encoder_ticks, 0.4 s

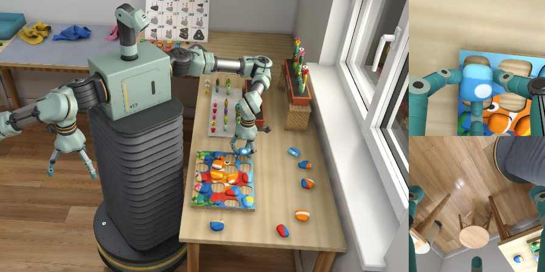R joints 109 80 -78 136 -118 138 108, 279 -359 262, 0 0 -100, 17 99 0, 142, tips 0 -82 147, 71 41 147, -71 41 147. L joints 71 66 -81 124 -135 106 20, 384 320 59, 0 0 -100, 100 -7 0, 43, tips 0 31 146, 26 -15 146, -25 -14 146. Torso joints 322. Base. Camera 1298 -611 1181, -61 48 -63, 60 80 2
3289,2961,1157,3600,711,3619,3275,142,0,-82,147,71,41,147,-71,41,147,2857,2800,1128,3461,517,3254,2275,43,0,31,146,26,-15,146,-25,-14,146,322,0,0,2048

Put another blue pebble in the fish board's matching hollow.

3289,2961,1157,3600,711,3619,3275,142,0,-82,147,71,41,147,-71,41,147,2837,2797,1128,3454,508,3238,2299,28,0,22,143,13,-8,142,-14,-8,142,322,0,0,2048
